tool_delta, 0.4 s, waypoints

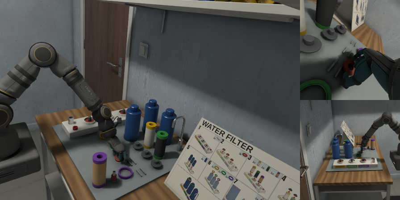R -58 599 718, 11 98 14, 62 4 -78, 26, tips 13 13 90, 13 66 91, 5 37 61. Base. Camera 608, 5 39 92, 99 -12 0

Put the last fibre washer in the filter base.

R505495481500500500499t500501500i500499500m500500500 B500500500
